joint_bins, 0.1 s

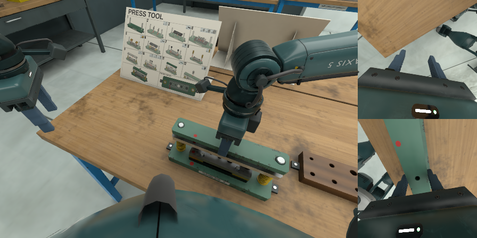R joints 109 45 -107 130 -82 79 23, 332 -144 980, 0 0 -100, 87 -50 0, 50. L joints 117 62 -107 116 -76 91 -22, 398 271 1042, 0 0 -100, -96 -28 0, 60. Torso joints 399. Base. Head -5 48. Camera 108 -7 1325, 67 -6 -74, -9 -100 0

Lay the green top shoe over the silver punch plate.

127 128 127 128 127 127 128 92 128 128 128 128 128 128 128 139 128 128 128 128 128 128
